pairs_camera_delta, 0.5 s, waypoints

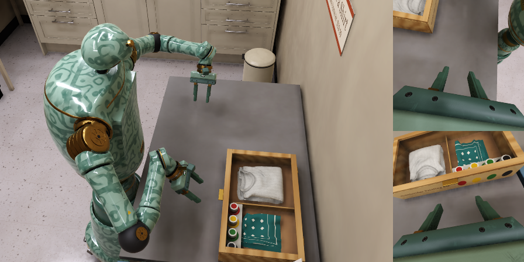R 7 224 1377, 65 58 49, -11 71 -69, 78. L 22 -143 1642, -9 96 25, -98 -14 15, 45. Base. Camera 1261, -1 -69 -72

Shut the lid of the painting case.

R: position x=-23 y=+1 z=-10 rotation rx=+1.7 ry=-11.4 rz=+11.2 grip=+3 | L: position x=+0 y=+0 z=+0 | base forward=+0 left=+0 turn_left=+0.0
